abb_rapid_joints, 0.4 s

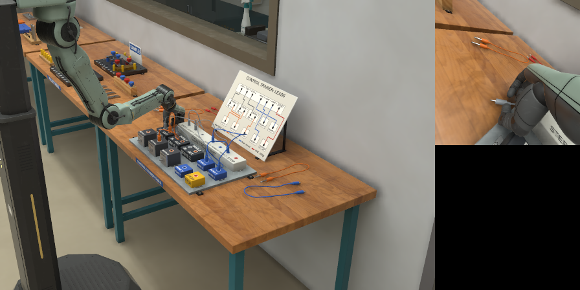R joints -20 19 76 15 -59 -10, 639 280 8, -8 13 -99, 87 49 0, 8, tips 22 37 129, 24 75 130, 8 52 90, -13 48 80. Torso joints 651. Base. Camera -429 -1843 1078, 48 76 -44, 85 -53 1
MoveAbsJ [-19.7,18.6,75.8,15.1,-59.4,-10.5], vmax, fine, tool0;
g_MoveTo 7.8;
Set_thumb [22.3,36.9,129.0];
Set_index [23.6,75.3,130.4];
Set_middle [8.2,52.2,89.6];
Set_ring [-13.4,48.4,79.8];
Set_torso [651.2];
Set_base [0.0,0.0,0.0];

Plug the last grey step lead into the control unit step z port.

MoveAbsJ [-18.4,19.1,74.6,19.8,-60.0,-13.4], vmax, fine, tool0;
g_MoveTo 8.1;
Set_thumb [22.3,37.0,129.2];
Set_index [23.7,76.0,131.0];
Set_middle [8.3,52.2,89.9];
Set_ring [-13.4,48.3,80.7];
Set_base [0.1,0.0,0.0];
